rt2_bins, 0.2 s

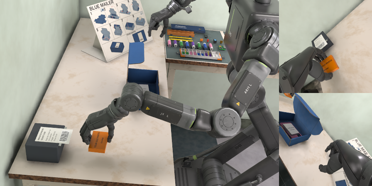R 368 -293 1002, 15 7 -99, 89 42 17, 34, tips 15 13 124, 15 80 125, 6 44 75, -10 40 66, -22 40 59. L 571 412 907, 0 0 -100, -100 7 0, 51, tips 16 -10 124, 21 -76 125, 4 -76 125, -12 -76 122, -28 -73 109. Base. Camera 479 1308 1694, -3 -84 -55, -100 -2 9

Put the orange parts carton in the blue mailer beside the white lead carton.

0 128 128 128 128 128 128 164 128 128 128 128 128 128 128 128 128 128 128 128 128 128 128 128 106 153 129 137 137 158 128 128 128 128 128 128 128 128 128 128 128 128 128 128 128 128 128 128
